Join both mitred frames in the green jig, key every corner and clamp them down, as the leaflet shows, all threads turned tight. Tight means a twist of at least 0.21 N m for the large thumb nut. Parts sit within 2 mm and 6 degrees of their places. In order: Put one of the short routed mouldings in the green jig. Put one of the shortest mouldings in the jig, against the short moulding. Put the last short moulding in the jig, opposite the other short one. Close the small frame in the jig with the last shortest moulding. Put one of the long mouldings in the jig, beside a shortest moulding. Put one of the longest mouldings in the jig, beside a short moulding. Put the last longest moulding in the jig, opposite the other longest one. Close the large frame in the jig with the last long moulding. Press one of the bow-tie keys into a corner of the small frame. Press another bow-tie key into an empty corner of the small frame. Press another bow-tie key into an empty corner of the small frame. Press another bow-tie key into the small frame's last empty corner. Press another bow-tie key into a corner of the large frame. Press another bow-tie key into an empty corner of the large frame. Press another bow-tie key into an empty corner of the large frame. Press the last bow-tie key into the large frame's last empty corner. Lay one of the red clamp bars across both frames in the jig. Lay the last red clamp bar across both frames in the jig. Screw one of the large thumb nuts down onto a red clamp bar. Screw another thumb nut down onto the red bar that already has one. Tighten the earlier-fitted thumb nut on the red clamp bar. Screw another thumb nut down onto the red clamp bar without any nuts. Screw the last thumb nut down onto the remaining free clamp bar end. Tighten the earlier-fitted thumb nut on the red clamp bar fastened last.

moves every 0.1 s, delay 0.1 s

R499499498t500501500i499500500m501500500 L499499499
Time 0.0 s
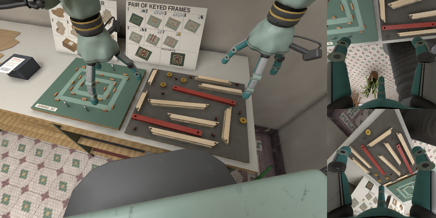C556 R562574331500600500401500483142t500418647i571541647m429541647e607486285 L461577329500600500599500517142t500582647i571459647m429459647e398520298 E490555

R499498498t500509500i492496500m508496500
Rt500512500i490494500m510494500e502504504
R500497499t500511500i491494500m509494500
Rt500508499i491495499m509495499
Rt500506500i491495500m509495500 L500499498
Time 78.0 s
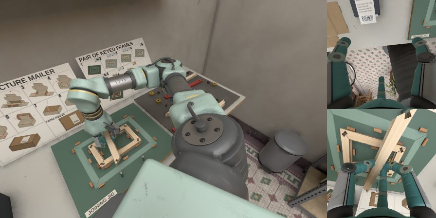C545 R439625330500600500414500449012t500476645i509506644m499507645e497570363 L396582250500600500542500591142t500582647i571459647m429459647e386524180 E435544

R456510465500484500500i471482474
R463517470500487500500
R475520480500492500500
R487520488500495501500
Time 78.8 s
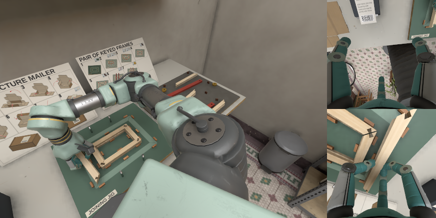C545 R421635317500600500426500433012t500476645i509506644m499507645e480577355 L396582250500600500542500591142t500582647i571459647m429459647e386524180 E435544

hold
hold
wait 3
R499500498504503496500
R497501498508506491500
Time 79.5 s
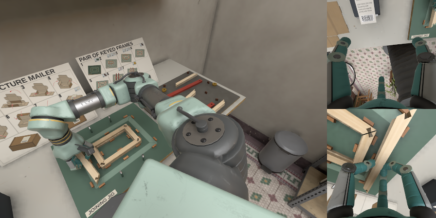C545 R421635317500600500426500433012t500476645i509506644m499507645e479577355 L396582250500600500542500591142t500582647i571459647m429459647e386525180 E435544

R495502498511508488500
R495503499511508488500
R497505499508506492500
R499507499505503496500
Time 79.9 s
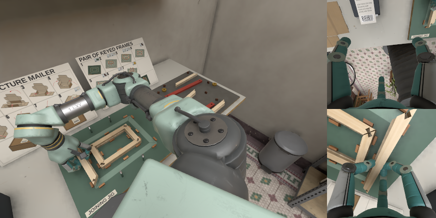C545 R420636317514598511422517440012t500476645i509506644m499507645e469574350 L396582250500600500542500591142t500582647i571459647m429459647e387525180 E435544

R502508499
R502508499
R501506500
R500504499
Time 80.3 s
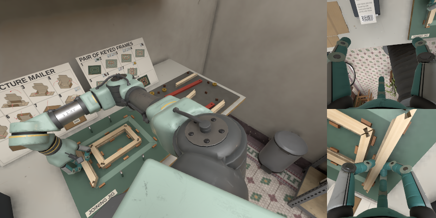C545 R420639317516598514421521442012t500476645i509506644m499507645e468575349 L396582250500600500542500591142t500582647i571459647m429459647e386524180 E435544

hold
R499500498
R500500499497500503500
R502501499495500505500
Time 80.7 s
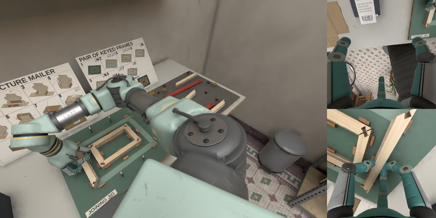C545 R420641317516598513421521442012t500476645i509506644m499507645e469576348 L396582250500600500542500591142t500582647i571459647m429459647e386524180 E435544

R503502500493500507500
R503502500494500507500
R502501500496500505500
hold
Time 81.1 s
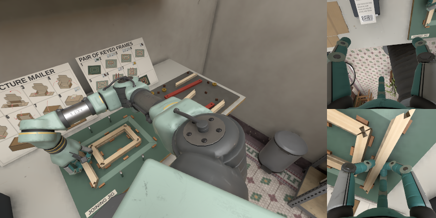C545 R420641317508599507420511441012t500476645i509506644m499507645e474579351 L396582250500600500542500591142t500582647i571459647m429459647e386525180 E435544

R500499499499500501500
hold
hold
hold
hold
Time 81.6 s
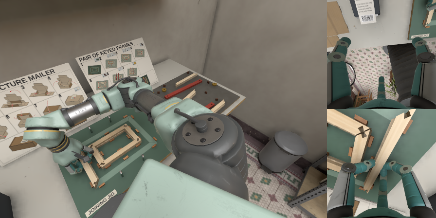C545 R420642317507600505420509441012t500476645i509506644m499507645e475579351 L396582250500600500542500591142t500582647i571459647m429459647e386525180 E435544

Rt500516493i484490489m517487486
Rt500501500i499500500m501500500
Rt500498500i501501500m499501500
Rt500498500i502502500m498501500
Rt500497499i502502499m497501499
Rt500492500i510505501m489504500
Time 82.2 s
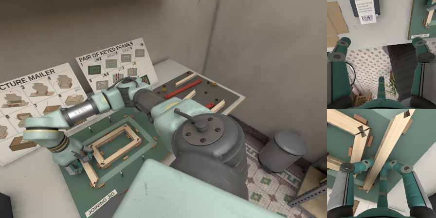C545 R420642317507600505420509441018t500472646i511508644m496508646e475579351 L396582250500600500542500591142t500582647i571459647m429459647e386525180 E435544

Rt500488501i513507502m479508501
Rt500487501i513506502m480507501
Rt500494501
Rt500502500m493502500
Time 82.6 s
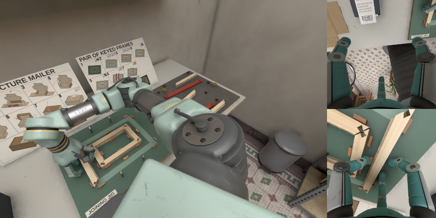C545 R420642317507600505420509441049t500459646i525515646m476515646e475579351 L396582250500600500542500591142t500582647i571459647m429459647e386525180 E435544

Rt500507500
Rt500508500i501501501
Rt500506500
hold
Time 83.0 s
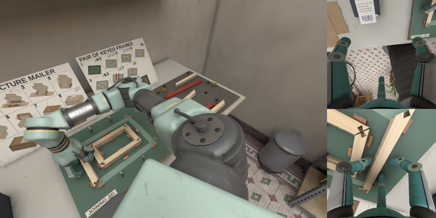C545 R420642317507600505420509441047t500468647i526516647m473516646e475579351 L396582250500600500542500591142t500582647i571459647m429459647e386525180 E435544

R501491499
R501479499
R506467504500502500500
R516460513500506501500
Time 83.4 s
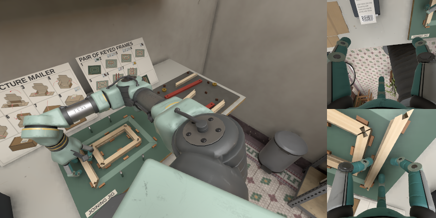C545 R420637317507600505420509441046t500469647i527516647m473516646e475576352 L396582250500600500542500591142t500582647i571459647m429459647e386525180 E435544

R529464524500511501500
R541474534501515501500
R548486541501517501500
R552493544501519502500
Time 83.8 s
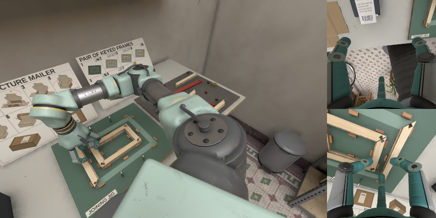C545 R432627327506600505412508454046t500469647i527516647m473516646e488571360 L396582250500600500542500591142t500582647i571459647m429459647e386525180 E435544

R553497545500519502500
R553498545500520502500
R553499545500520501500
R553498545501520501500
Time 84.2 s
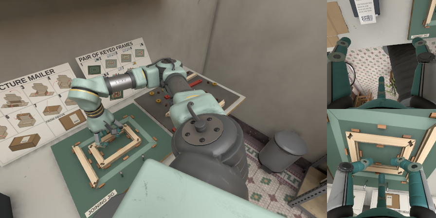C545 R449627343505600503403505475046t500469647i527516647m473516646e512569366 L396582250500600500542500591142t500582647i571459647m429459647e386525180 E435544

R553498545501520501500
R553498545500520501500
R554498545500520502500
R553498546500520502500
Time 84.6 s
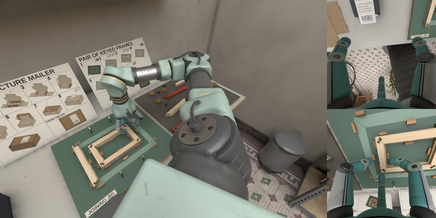C545 R467627358504600502400504499046t500469647i527516647m473516646e535562366 L396582250500600500542500591142t500582647i571459647m429459647e386525180 E435544

R553498546501520502500
R553498545500520501500
R553498545500520501500
R554498545500519501500
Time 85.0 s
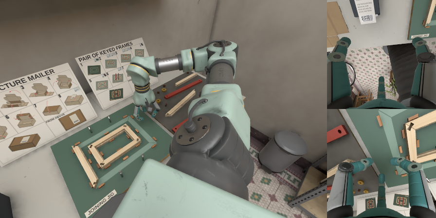C545 R485627374503600501403502523046t500469647i527516647m473516646e551551362 L396582250500600500542500591142t500582647i571459647m429459647e386525180 E435544

R553498545500519501500
R554497545500520501500e523483489
R553499544500520501500
R551501543500519501500
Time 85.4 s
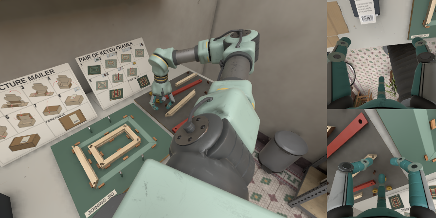C545 R503626390501600500411501545046t500469647i527516647m473516646e560544358 L395582250500600500542500591142t500582647i571459647m429459647e386525180 E435544

R547505539500517501500
R541511535500515501500
R531516526501512501500
R520519516501508500500
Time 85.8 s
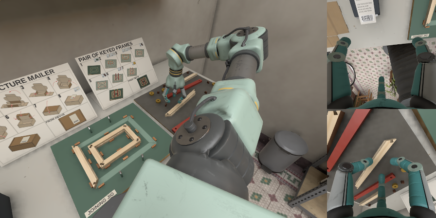C545 R517630403500600500420500560046t500469647i527516647m473516646e562542357 L395582250500600500542500591142t500582647i571459647m429459647e386525180 E435544

R510517507
R505511502
hold
hold
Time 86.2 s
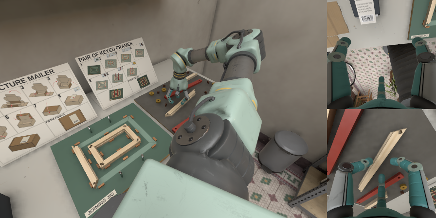C545 R520635405500600500422500563046t500469647i527516647m473516646e561544357 L395582250500600500542500591142t500582647i571459647m429459647e386525180 E435544

hold
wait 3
R499506499500501501500
R498513499
R498519499
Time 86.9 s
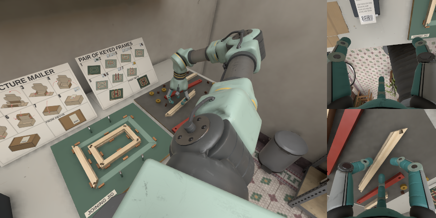C545 R519636405500600500423500563046t500469647i527516647m473516646e561545358 L395582250500600500542500591142t500582647i571459647m429459647e386525180 E435544

R499519499500501500500
R500516499
R500512499
R501507499
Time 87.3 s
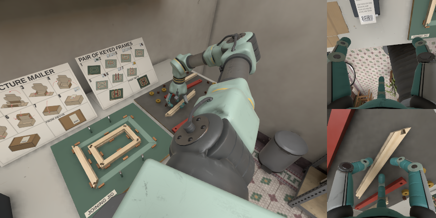C545 R519643406500600500423500564046t500469647i527516647m473516646e558547359 L395582250500600500542500591142t500582647i571459647m429459647e386525180 E435544

R501503498
R501500499
hold
hold
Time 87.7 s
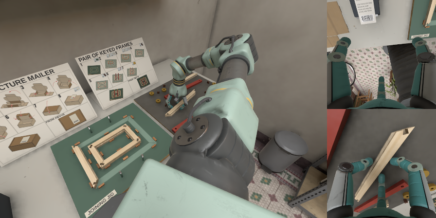C545 R519645406500600500423500564046t500469647i527516647m473516646e558548359 L395582250500600500542500591142t500582647i571459647m429459647e386525180 E435544

hold
Rt500505500i495497499m503498500
hold
Rt500505500i495497500m503498500
Rt500505500i496497500m503498500
Rt500505500i496497500m503498500
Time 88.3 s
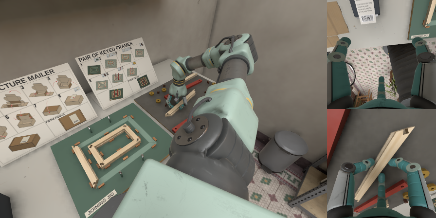C545 R519645406500600500423500564037t500474647i522513647m476514646e558548359 L395582250500600500542500591142t500582647i571459647m429459647e386525180 E435544

Rt500499500i496497500m503498500
Rt500499500i496497500m503498501
Ri495496499m504498500
Ri495496499m504497500
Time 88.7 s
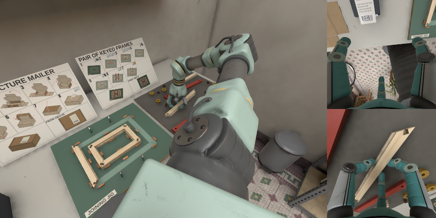C545 R519645406500600500423500564032t500474647i518511647m479512647e558548359 L395582250500600500542500591142t500582647i571459647m429459647e386525180 E435544

Ri495496500m505497500
Rm504497500
Ri495496500m499500500
Rt500503499i497497498m502498499
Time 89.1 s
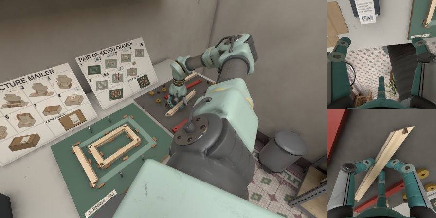C545 R519644406500600500423500564026t500473647i515510648m484510647e558548359 L395582250500600500542500591142t500582647i571459647m429459647e386525180 E435544

Rt500515494i484489490m516490491
Rt500526487i472482478m529482479
Rt500527486i471481475m529482477
Rt500527485i477482478
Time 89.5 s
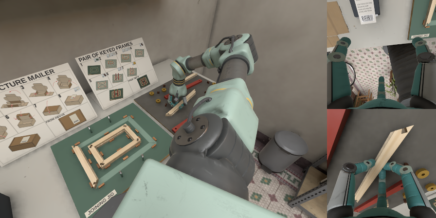C545 R519644406500600500423500564012t500476646i505507643m494508643e558548359 L395582250500600500542500591142t500582647i571459647m429459647e386525180 E435544

Rt500528485i476481478m523483480
R500492498t500529485i476481477m524482479
R500479498t500529484i475480475m524482477
R500463498500499500500m525481476
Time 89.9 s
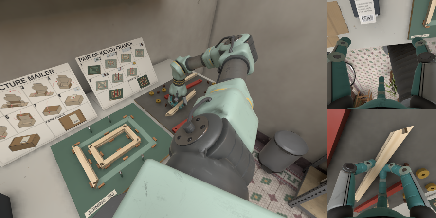C545 R519644406500600500423500564012t500477646i504508643m494508643e558547359 L395582250500600500542500591142t500582647i571459647m429459647e386525180 E435544

R499451498500496500500t500530483i474479473
R494450495500488500500
R487460491500477500500
R481475488500467500500
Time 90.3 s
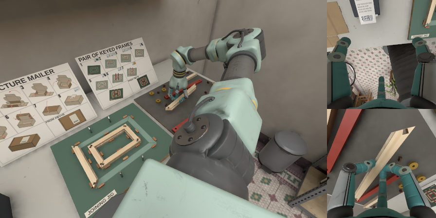C545 R518629405500600500419500558012t500477645i504508643m494508643e562542356 L395582250500600500542500591142t500582647i571459647m429459647e386525180 E435544

R478488487500461500500e496507503
R477495487501459500500e494508504
R476497487501458500500
R477498486501458499500
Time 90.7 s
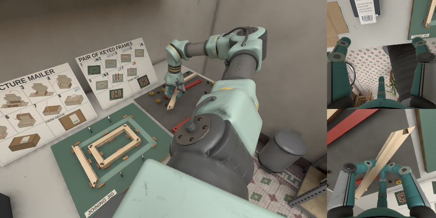C545 R510625401500600500401500517012t500477645i504508643m494508643e561543357 L395582250500600500542500591142t500582647i571459647m429459647e386525180 E435544

R477498486500458499500
R477498486500459499500
R477498486500459500500
R477498486500459500500
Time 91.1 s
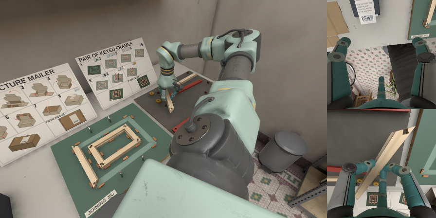C545 R502625397501600501405501468012t500477645i504508643m494508643e558545359 L395582250500600500542500591142t500582647i571459647m429459647e386525180 E435544

R477499486500459500500
R477499486500459499500
R477498486500459499500
R477498486500458499500
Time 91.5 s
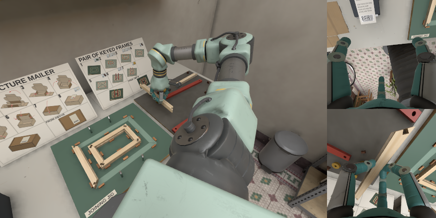C545 R494625393501600501431501428012t500477645i504508643m494508643e554548361 L395582250500600500542500591142t500582647i571459647m429459647e386525180 E435544

R477498486500458500500
R477498487500458500500
R477498486500459500500
R477498486500459500500
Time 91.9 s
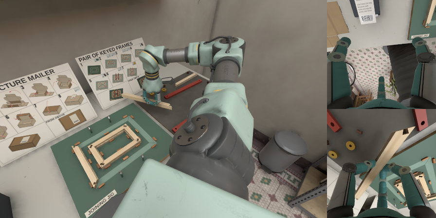C545 R486625388501600501474501403012t500477645i504508643m494508643e550552363 L396582250500600500542500591142t500582647i571459647m429459647e386525180 E435544

R477498486500459499500
R477498487500458499500
R477498486500458499500
R477498486500458500500
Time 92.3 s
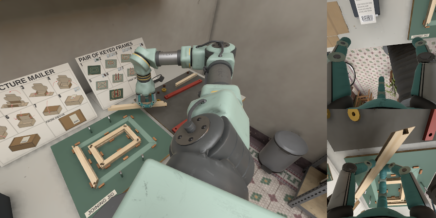C545 R478625384502600501523501403012t500477645i504508643m494508643e544556364 L396582250500600500542500591142t500582647i571459647m429459647e386525180 E435544

R477498486500459500500
R477499486500459499500
R477499486500459499500
R477498486500458499500
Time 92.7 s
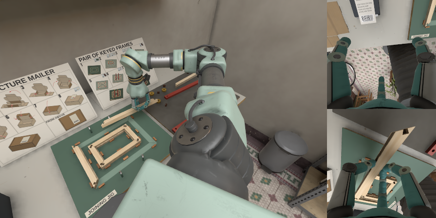C545 R470625380502600502566500425012t500477645i504508643m494508643e538560365 L396582250500600500542500591142t500582647i571459647m429459647e386525180 E435544

R477498486499458499500e475504504
R477498487499458499500e476505503
R478498487499459499500e475503503
R477498486500459499500
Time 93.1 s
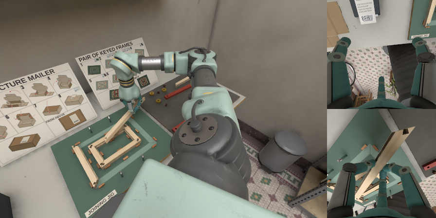C545 R462625376502600502594499465012t500477645i504508643m494508643e530562367 L396582250500600500542500591142t500582647i571459647m429459647e386525180 E435544

R477498486500459499500
R477498486500458499500
R477498487499458499500
R477498486499459499500
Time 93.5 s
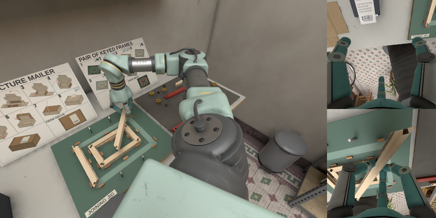C545 R454625372503600503599497513012t500477645i504508643m494508643e523562367 L396582250500600500542500591142t500582647i571459647m429459647e386525180 E435544

R477498486499459499500
R477498486499459499500
R478498486499458499500
R477498486499458499500
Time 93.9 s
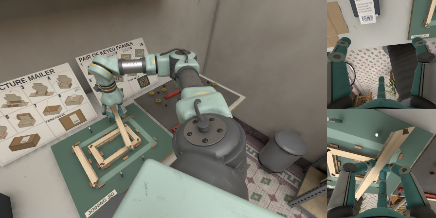C545 R446625367503600503581496558012t500477645i504508643m494508643e514562367 L396582250500600500542500591142t500582647i571459647m429459647e386525180 E435544

R477498486499458499500
R477498486499459499500
R477498487499459499500
R477498487499459499500
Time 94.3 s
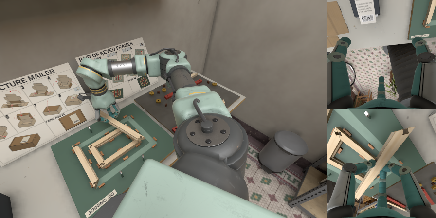C545 R438625363503600503544496590012t500477645i504508643m494508643e506561366 L396582250500600500542500591142t500582647i571459647m429459647e386525180 E435544

R477498486499458499500
R477498486499458499500
R477498486500458498500
R477498486500459498500
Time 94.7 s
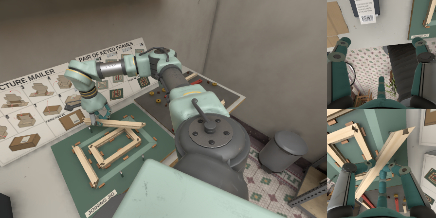C545 R430625359503600503496497600012t500477645i504508643m494508643e498560365 L396582250500600500542500591142t500582647i571459647m429459647e386524180 E435544

R478498486499459498500
R479503487499461499500
R480513488499464499500
R485521490499471499500
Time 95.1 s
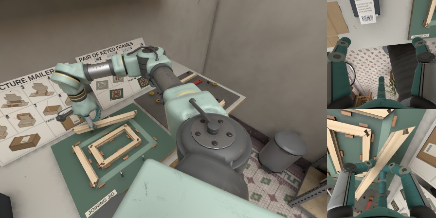C545 R423625355503600503450499587012t500477645i504508643m494508643e489558363 L396582250500600500542500591142t500582647i571459647m429459647e386524180 E435544

R491524494500482499500
R496519497
R499512498
R501505498500499500500
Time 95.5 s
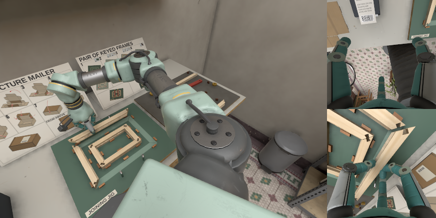C545 R419633353504600504433500575012t500477645i504508643m494508643e486562361 L396582250500600500542500591142t500582647i571459647m429459647e386524180 E435544

hold
hold
hold
hold
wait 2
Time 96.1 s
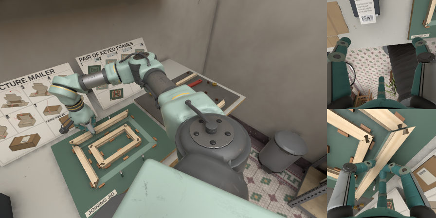C545 R419634353504600504433500574012t500477645i504508643m494508643e486562361 L396582250500600500542500591142t500582647i571459647m429459647e386524180 E435544

hold
R501500500496500497500
R501503502491500493500
R501505503488500490500
R500506503488500490500
R500506501491500494500
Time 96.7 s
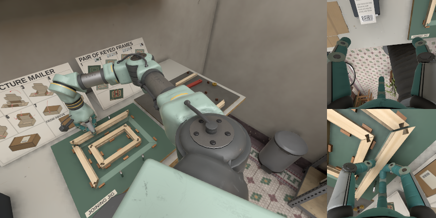C545 R419636354512599494433512573012t500477645i504508643m494508643e481563359 L396582250500600500542500591142t500582647i571459647m429459647e386524180 E435544

R501507499
R502507498499501499500
R502507498
R501505499
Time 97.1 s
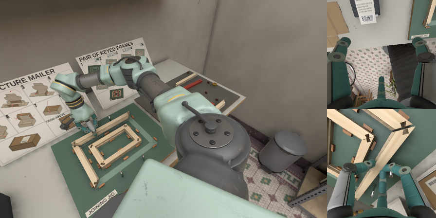C545 R420639354516598488434520573012t500477645i504508643m494508643e480564358 L396582250500600500542500591142t500582647i571459647m429459647e386524180 E435544

R500504499
R499501499500499500500
R498500499
R499500498503499502500
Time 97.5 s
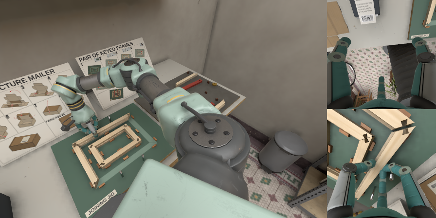C545 R419641354516598488434520573012t500477645i504508643m494508643e479565357 L396582250500600500542500591142t500582647i571459647m429459647e386524180 E435544

R500501497506500505500
R501502497508501507500e511507504
R501502497508501507500
R501502498
